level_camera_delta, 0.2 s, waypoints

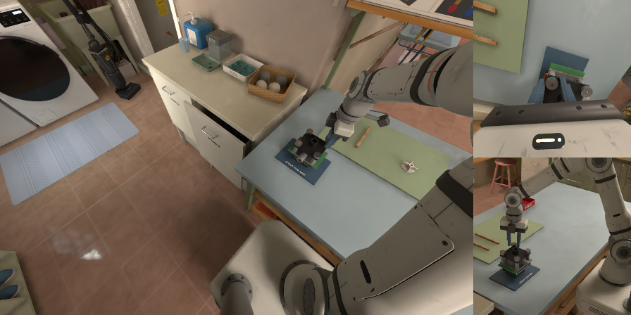R 336 495 379, 0 100 0, -37 0 -93, 31. Base. Camera 626, 0 85 53, 100 0 0

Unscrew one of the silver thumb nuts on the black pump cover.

R500500500500561500500 B500500500
